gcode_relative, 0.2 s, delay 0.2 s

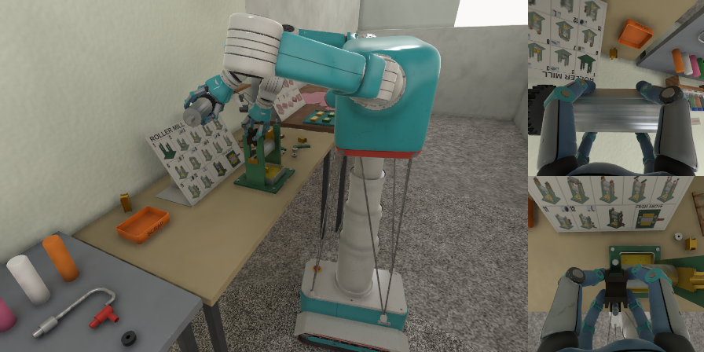R 427 36 231, 41 -9 -91, -78 -55 -29, 32, tips 0 -23 122, 23 0 122, 0 23 122, -23 0 122. L 521 239 380, 76 13 -64, -56 62 -55, 73, tips 0 44 123, 45 0 123, 0 -42 123, -43 0 123. Base. Camera 98 994 619, 26 -83 -49, -96 -26 -6

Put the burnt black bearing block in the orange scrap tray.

T1 G91 G1 X-0.3 Y-0.1 Z23.8 A0.0 B0.0 C0.0 S17.4
T2 G91 G1 X0.0 Y0.0 Z0.0 A0.0 B0.0 C0.0 S58.2
